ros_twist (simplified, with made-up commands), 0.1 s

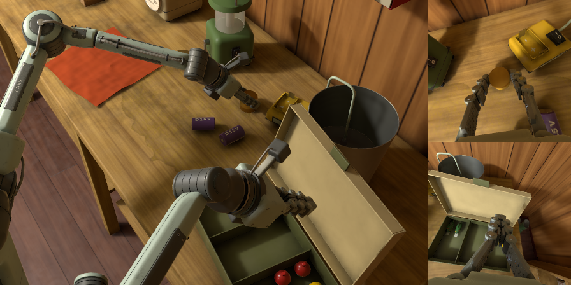R 665 28 270, 71 23 -66, 31 -95 0, 0. L 661 530 39, 57 30 -77, 47 -88 0, 48. Camera 466 -399 949, 7 65 -76, 99 -12 0

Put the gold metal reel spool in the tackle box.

right_twist: {linear: {x: 0.000, y: 0.000, z: 0.000}, angular: {x: 0.00, y: 0.00, z: 0.00}}
right_gripper: {position: 0.000}
left_twist: {linear: {x: 0.000, y: 0.000, z: 0.000}, angular: {x: 0.00, y: 0.00, z: 0.00}}
left_gripper: {position: 0.028}
